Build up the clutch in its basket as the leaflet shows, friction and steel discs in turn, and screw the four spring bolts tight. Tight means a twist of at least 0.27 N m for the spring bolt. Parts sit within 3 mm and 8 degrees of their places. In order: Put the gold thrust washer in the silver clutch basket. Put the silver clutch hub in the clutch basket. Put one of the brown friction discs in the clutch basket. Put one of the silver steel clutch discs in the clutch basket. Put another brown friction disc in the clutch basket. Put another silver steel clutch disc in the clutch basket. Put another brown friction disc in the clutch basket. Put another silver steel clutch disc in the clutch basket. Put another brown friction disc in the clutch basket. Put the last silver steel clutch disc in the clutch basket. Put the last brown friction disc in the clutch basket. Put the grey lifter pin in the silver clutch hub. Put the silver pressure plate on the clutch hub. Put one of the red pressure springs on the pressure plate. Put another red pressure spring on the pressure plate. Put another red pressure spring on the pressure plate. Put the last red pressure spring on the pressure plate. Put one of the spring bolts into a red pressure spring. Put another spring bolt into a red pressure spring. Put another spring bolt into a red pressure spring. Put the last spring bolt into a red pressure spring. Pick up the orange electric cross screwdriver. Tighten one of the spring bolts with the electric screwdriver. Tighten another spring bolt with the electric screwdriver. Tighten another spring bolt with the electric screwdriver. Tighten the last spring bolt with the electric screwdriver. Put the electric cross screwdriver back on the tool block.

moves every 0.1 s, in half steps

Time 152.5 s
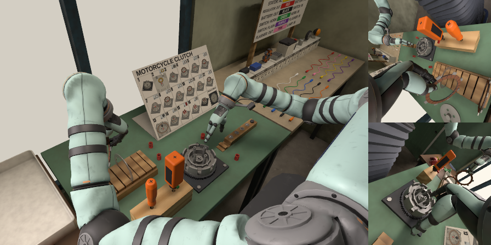C541 R539653409495600494432492427058t513491604i513587605m505536563e624625414 L458623365456589512415462464000t513466604i520456605m504456605e474611295

R541494576508494491500 L577478530502540536500
R536494563508496494500 L588496532502538536500
R524496539505498496500e503486510 L594514533501538534500
R511496519503498498500 L595526531500540530500e525518531
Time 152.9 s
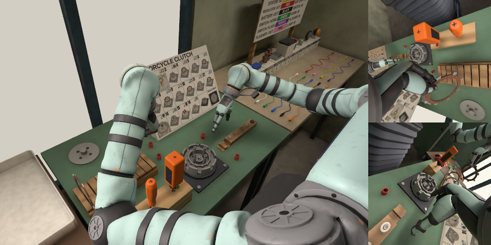C541 R546653423499600499434499425058t513491604i513587605m505536563e628618418 L476622373438573529422439489000t512466604i520456605m504456605e477613301

R505496506 L596534529500540530500e525516527
R501498502 L595538521501540529500
L590540513503542528500
L585540507501546529500
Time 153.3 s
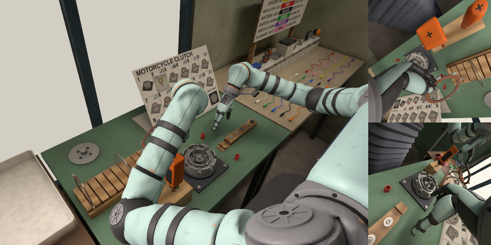C541 R547653424500600500434499425058t513491604i513587605m505536563e628618419 L497630380435558550438422511000t512466604i520456605m504456605e485619306

L580538501501546529500
L576538496502546526500e542546493
L574538495503546525500
L572538494505546526500
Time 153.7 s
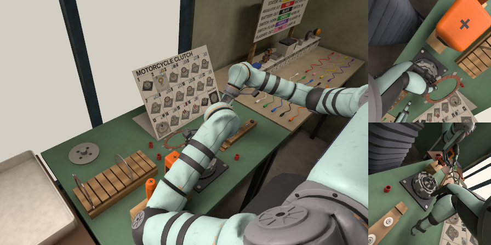C541 R547653424500600500434500425058t513491604i513587605m505536563e627618419 L515639381446544572463411527000t512466604i520456605m504456605e493628305

R500496497 L572538494503546528500
L561542495501540522500
L542550496501528514500
L522548496502516509500
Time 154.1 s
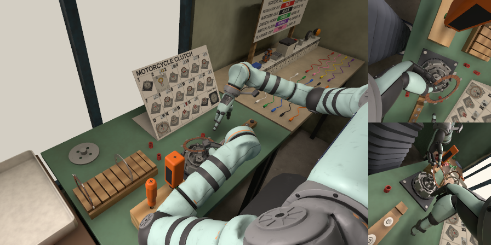C541 R547653424500600500434500425058t513491604i513587605m505536563e627618419 L528649381463535586489406533000t512466604i520456605m504456605e496630304

L508538497
L500524497
L499510496
L500502497
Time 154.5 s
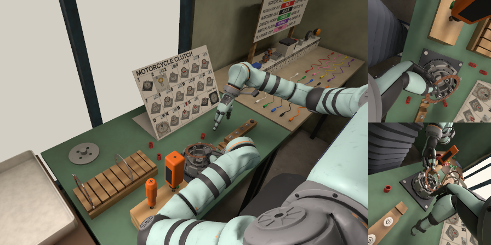C541 R547653424500600500434500425058t513491604i513587605m505536563e627618419 L529655381464534587491406533000t512466604i520456605m504456605e495631303

L500500497
hold
hold
hold
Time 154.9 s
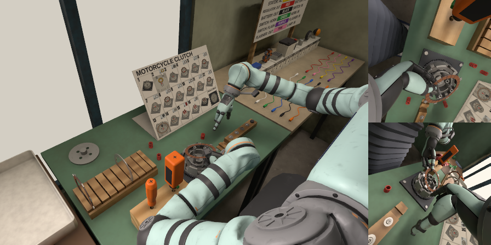C541 R547653424500600500434500425058t513491604i513587605m505536563e627618419 L530656381464534587491406533000t512466604i520456605m504456605e495631303

hold
hold
R499496496 L498498497
R498496494 L496498495t500485494m500507497
hold
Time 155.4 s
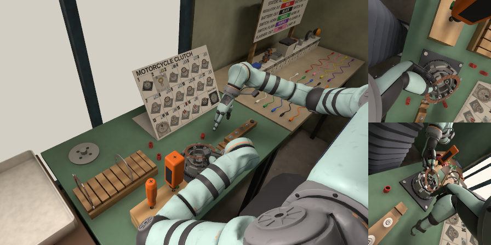C541 R547653424500600500434500425058t513491604i513587605m505536563e627618419 L529656381464534587491406533000t512466604i520456605m504456605e495631302

hold
hold
L500502497501500502500
L499508496505500504500
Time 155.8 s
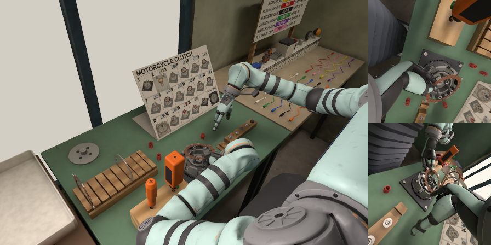C541 R547653424500600500434500425058t513491604i513587605m505536563e627618419 L529657381464533587491406532000t512466604i520456605m505456605e495631302

L499510496
L500510497
L499510498
L499508498
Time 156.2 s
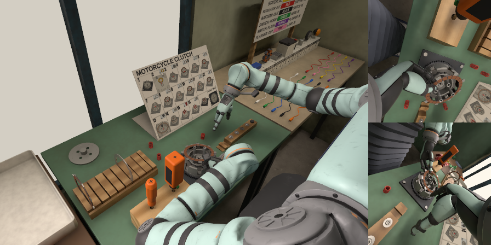C541 R547653424500600500434500425058t513491604i513587605m505536563e627618419 L529660381464532588492405531000t512466604i520456605m505456606e495631301

L500504500
L499502498
L500502497
hold
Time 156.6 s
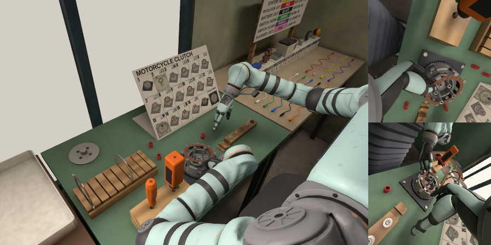C541 R547653424500600500434500425058t513491604i513587605m505536563e627618419 L529661381464532588492405531000t512466604i520456605m505455606e495631301

L500498497
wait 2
L500488497
L500480497
L499476498
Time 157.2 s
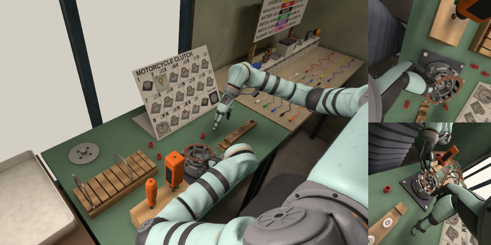C541 R547653424500600500434500425058t513491604i513587605m505536563e627618419 L529659381464532588492405531000t512466604i520456605m505455606e495631301

L499476498
L500484497
L500492497
hold
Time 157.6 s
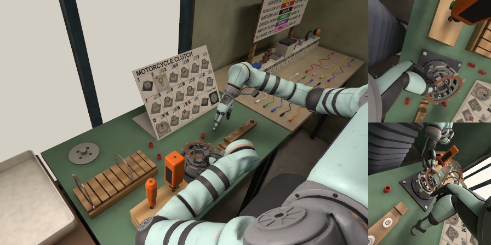C541 R547653424500600500434500425058t513491604i513587605m505536563e627618419 L529656381464532588492405531000t512466604i520456605m505455606e494631302

L500496497
hold
Lt502485494m500509496
L500498497499500498500
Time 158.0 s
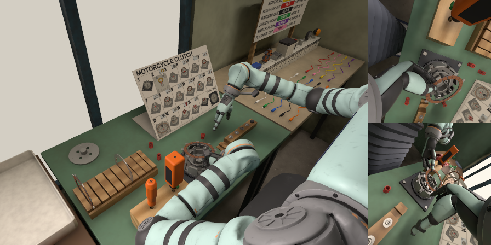C541 R547653424500600500434500425058t513491604i513587605m505536563e627618419 L529656381464532588492405531000t512466604i520456605m505456606e495631302

L500500497494502489500
L500502497491502482500
L499502496495502486500
L498502497
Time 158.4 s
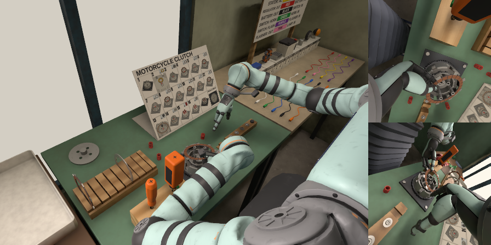C541 R547653424500600500434500425058t513491604i513587605m505536563e627618419 L529657381468539587483408535000t512466604i520456605m505456606e493630301

L500506497499500498500
L502508499
L502508499
L500508500
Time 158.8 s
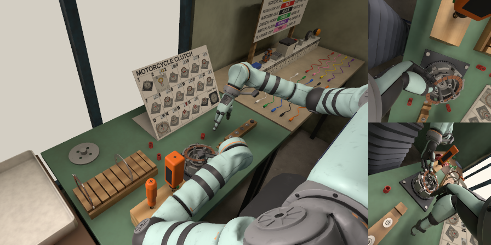C541 R547653424500600500434500425058t513491604i513587605m505536563e627618419 L529659381468540586483408536000t512466604i520456605m505456606e493630301

L499504498
L499502498
L500502497
L500500497
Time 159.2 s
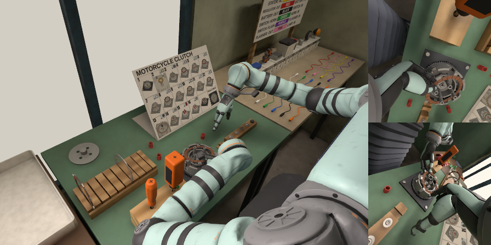C541 R547653424500600500434500425058t513491604i513587605m505536563e627618419 L529661381469540586483408536000t512466604i520456605m505456606e493630301

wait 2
Lt501492497i499504498m499505497
Lt501500500i500501500m500501500
Lt500501500i500499500m500499500
Lt500501500i500498500m500498500
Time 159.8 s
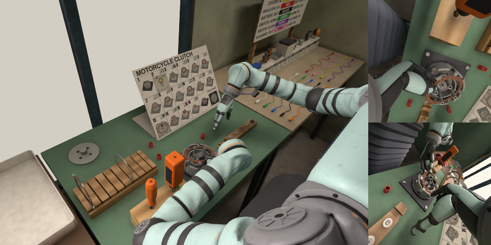C541 R547652424500600500434500425058t513491604i513587605m505536563e627618419 L529661381468540586483408536000t512468605i520455606m505455606e493630301

Lt500501500i500497500m500497500
Lt500502500i500497500m500497500
L500498497t500508500i500492500m500491500
Lt500506500m500492499
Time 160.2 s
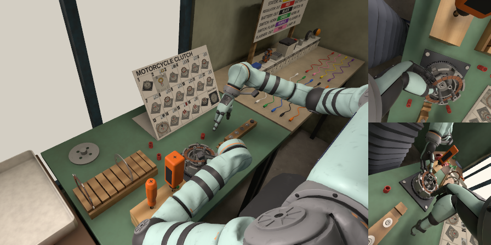C541 R547653424500600500434500425058t513491604i513587605m505536563e627618419 L529661381468540586483408536006t512471605i520451605m505452606e493630301

Lm500492500
Lm500491501
Lm500490502
Lm501489502
L508494474m501488503e504512485
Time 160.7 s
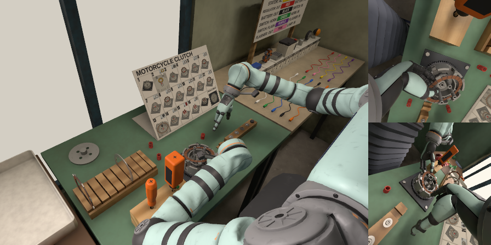C541 R547653424500600500434500425058t513491604i513587605m505536563e627618419 L529660381468540586483408536014t512475605i520446605m505451603e493630301

L522484436m501488503e505522464
R500496497 L525470429m500495502e505520466
L518458450m500503500e505510484
L508464474m500506499e505504496
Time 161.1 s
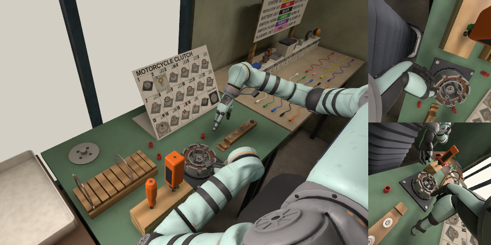C541 R547652424500600500434500425058t513491604i513587605m505536563e627618419 L533655369469540586483408536019t512475605i520446605m506440606e494634295

hold
L502494499
hold
hold
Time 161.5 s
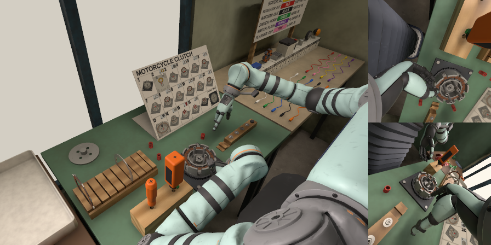C541 R547653424500600500434500425058t513491604i513587605m505536563e627618419 L533653368468540586483408536017t512475605i520446605m506445605e495634295

L487486500498492494500
L474472505497480485500
L461460511495470476500
L451454514493462470500
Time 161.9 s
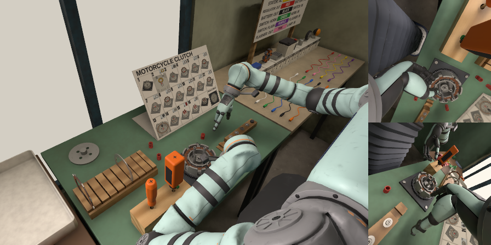C541 R547653424500600500434500425058t513491604i513587605m505536563e627618419 L528648370462546580468412535017t512475605i520446605m506445605e494633296

L445452516493460470500
L445454516493460470500
L447456516493460470500
L449462518493460470500e476468518
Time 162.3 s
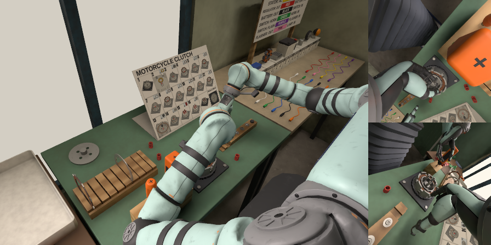C541 R547653424500600500434500425058t513491604i513587605m505536563e627618419 L516639373452561563439425525017t512475605i520446605m506445605e488626301

L450470520493460470500e482474513
L450476520493460468500e483476510
L453482520492460469500e487480510
L453488520493460470500
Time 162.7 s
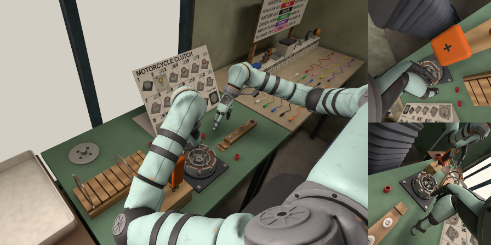C541 R547653424500600500434500425058t513491604i513587605m505536563e627618419 L504634377452576544417444507017t512475605i520446605m506445605e484621303

L455492521493460470500
L455496520493460470500
L451498518493460470500
L448502514493460470500
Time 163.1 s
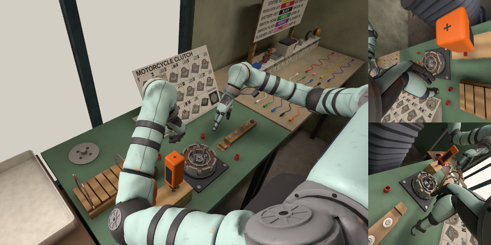C541 R547653424500600500434500425058t513491604i513587605m505536563e627618419 L494634382461589525408465482017t512475605i520446605m506445605e483617305

L439506505493460470500e499500498
L430512497493460470500
L422520485493460470500
L413524477494460472500
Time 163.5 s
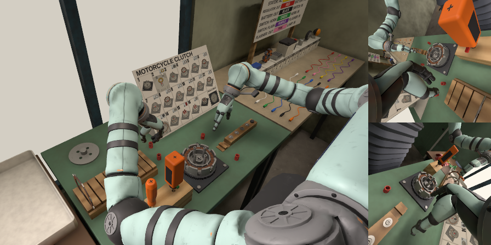C541 R547653424500600500434500425058t513491604i513587605m505536563e627618419 L479638381479597509412485455017t512475605i520446605m506445605e481616303

L410528472494460472500
L411528471493462473500
L435520476496474481500
L464510485497484490500
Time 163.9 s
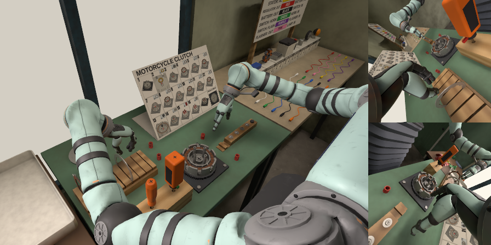C541 R546653424500600500434500425058t513491604i513587605m505536563e628618419 L462644376498600501425499434017t512475605i520446605m506445605e478614300

L484504492498492497500
L495500496
L500498497500500500500
hold
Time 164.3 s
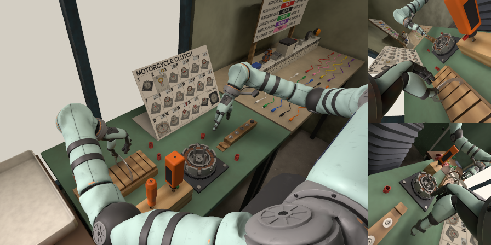C541 R547653424500600500434500425058t513491604i513587605m505536563e628618419 L459645375500600500428500431017t512475605i520446605m506445605e478614300

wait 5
L502496499
hold
hold
L503508500
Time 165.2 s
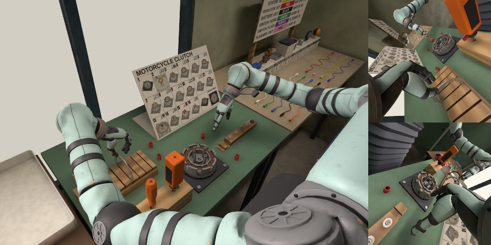C541 R547653424500600500434500425058t513491604i513587605m505536563e627618419 L459646375500600500428500431017t512475605i520446605m506445605e478614300

L503518500
L502522499
L502522499
L502516499
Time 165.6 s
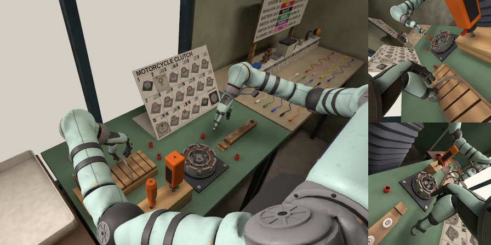C541 R547653424500600500434500425058t513491604i513587605m505536563e627618419 L459651375500600500428500431017t512475605i520446605m506445605e479616301

L502510499
hold
L502498496
hold
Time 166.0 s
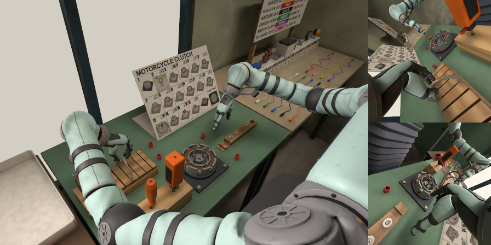C541 R547653424500600500434500425058t513491604i513587605m505536563e627618419 L460652375500600500428500431017t512475605i520446605m506445605e480616301

hold
Lt501497500i500503500m500503500
Lt501495500i500505500m500505500
Lt500495500i500505500
Lt500495500i500506500m500505500
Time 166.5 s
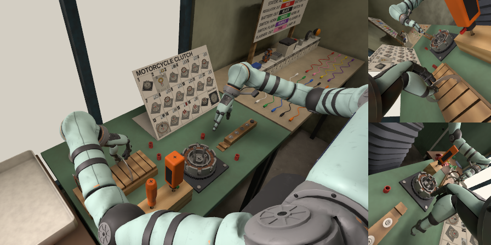C541 R547653424500600500434500425058t513491604i513587605m505536563e627618419 L460652375500600500428500431008t513471605i520450606m506450605e480616301

Lt500495500i500506500m500505500
Lt500495500i500506500m500505500
Lt500495500i500505500m500505500
Lt500497499i500502499m499501499
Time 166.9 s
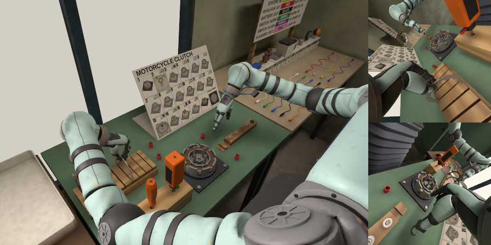C541 R547653424500600500434500425058t513491604i513587605m505536563e627618419 L460652375500600500428500431000t513467605i520455606m506455606e480616301

Lt501491496i499505497m499503498
Lt502485493i498507496m499505496
L502496499t502484493i498508497m500506497
L502486499
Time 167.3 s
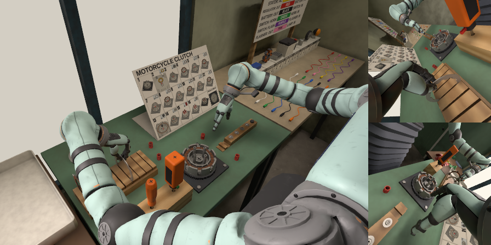C541 R547653424500600500434500425058t513491604i513587605m505536563e627618419 L460652375500600500428500431000t513465604i520456605m506455604e480616301

L500472497
L502458496i497509496m499506497
L503452498e494488505
L502468499
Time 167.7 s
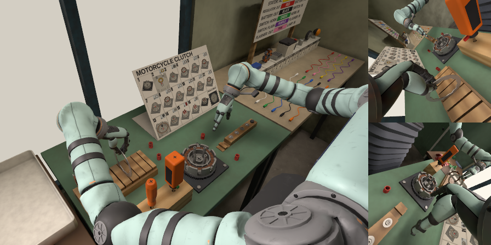C541 R547653424500600500434500425058t513491604i513587605m505536563e628618419 L460644375500600500428500431000t513465604i520456605m506455604e478614301

hold
L500496497
L500496497
hold
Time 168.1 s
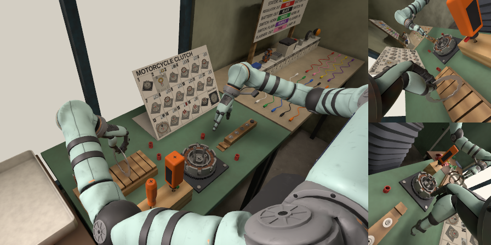C541 R547653424500600500434500425058t513491604i513587605m505536563e628618419 L459643375500600500428500431000t513465604i520456605m506455604e478614301

hold
L513486498503506508500
L526476498505516516500
L542468499505526524500
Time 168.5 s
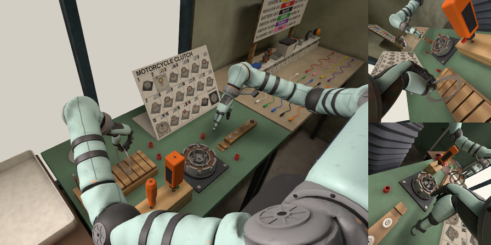C541 R546653424500600500434500425058t513491604i513587605m505536563e628618419 L463640375491600503422495437000t513465604i520456605m506455604e478614300

L554464500510532530500
L556466498511536534500
L556466498511538534500
L556468498509538533500
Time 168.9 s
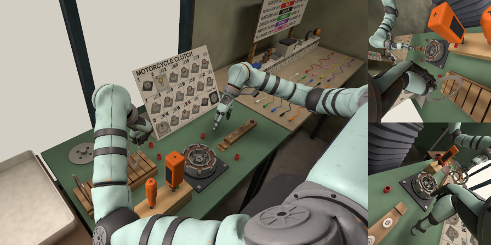C541 R547653424500600500434500425058t513491604i513587605m505536563e628618419 L475633376468593516412477459000t513465604i520456605m506455604e478616298

L558474497509538533500
L558478497511536534500e512510509
L556482498511536534500e514512509
L556488498509538533500e514512509
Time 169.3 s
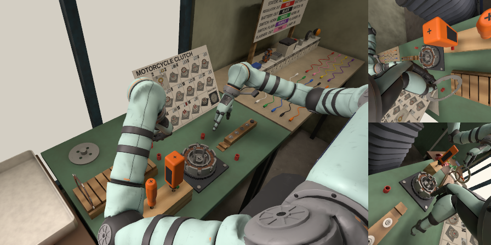C541 R547652424500600500434500425058t513491604i513587605m505536563e627618419 L486629377451580535413455482000t513465604i520456605m506455604e480618298

L555492497509538533500
L553496498511536534500
L553502498511536534500
L553508498509536533500
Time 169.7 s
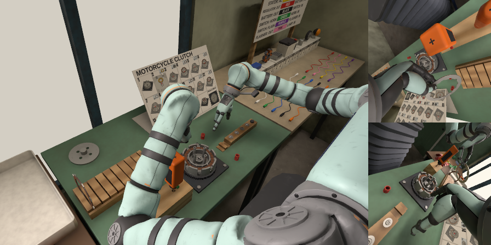C541 R547653424500600500434500425058t513491604i513587605m505536563e627618419 L498629378445563555425433501000t513465604i520456605m506455604e483621300

L552512496509536533500e531534502
L552516496511538534500
L552522496511538534500
L552530496511536534500
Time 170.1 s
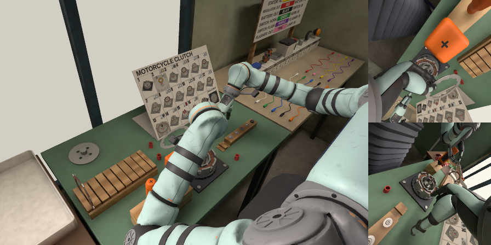C541 R547653424500600500434500425058t513491604i513587605m505536563e627618419 L510633378449543575448416514000t513465604i520456605m506455604e490629298

L552536496511536534500
L550538498511536534500
L548542497511536534500
L548546497511536534500
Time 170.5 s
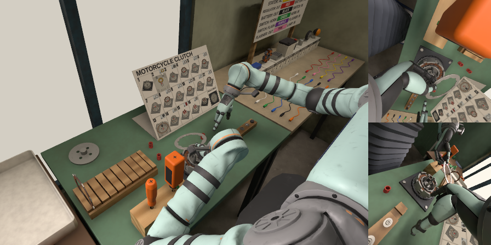C541 R547653424500600500434500425058t513491604i513587605m505536563e627618419 L522642379463525590478404517000t513465604i520456605m506455604e493634294

L546546498511536532500
L533550498508526524500
L518554497505514514500
L505544496501506504500
